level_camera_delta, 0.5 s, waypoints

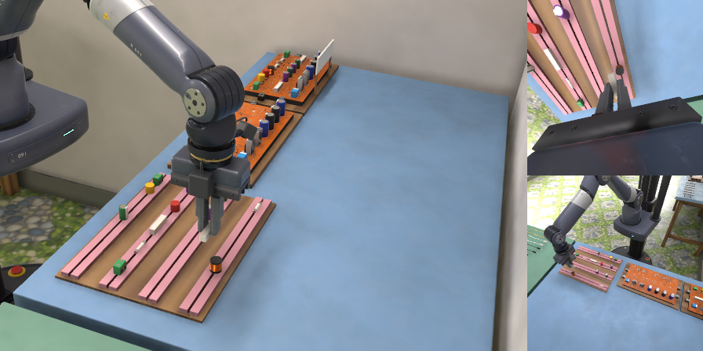R -49 598 825, 0 100 0, 94 0 -34, 10. Base. Camera 696, 3 52 85, 100 -6 0

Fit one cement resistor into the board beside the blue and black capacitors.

R527499698500500500490 B500500500
